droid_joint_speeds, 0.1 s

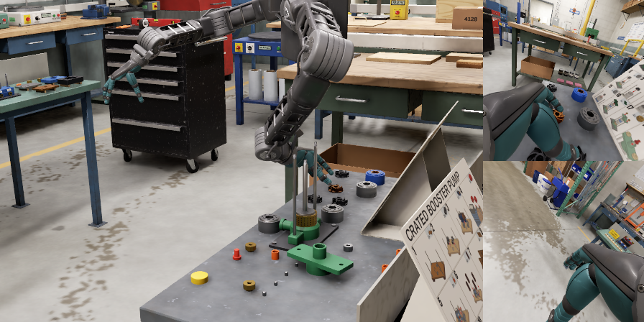R joints 67 44 -79 99 -138 67 -119, 612 -173 208, 0 0 -100, 100 0 0, 96, tips 15 -12 123, 21 106 124, 4 106 125, -13 107 122. L joints -17 82 -52 124 98 -65 -65, -17 295 68, -72 18 -67, 24 97 0, 47, tips 15 -5 124, 15 -89 125, 6 -43 74, -10 -40 66. Torso joints 387. Base. Camera 277 2028 663, -3 -95 -30, -100 4 -2

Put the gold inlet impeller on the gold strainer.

[0.00, 0.00, 0.00, 0.00, 0.00, 0.00, 0.00, 0.00, 0.000, 0.000, 0.000, 0.000, 0.000, 0.000, 0.000, 0.000, 0.000, 0.000, 0.000, 0.000, 0.00, -0.56, -0.18, -0.04, -0.57, -0.03, 0.45, 0.52, 0.000, 0.000, 0.000, 0.000, 0.000, 0.000, 0.000, 0.000, 0.000, 0.000, 0.000, 0.000, 0.000, 0.000, 0.000, 0.00]
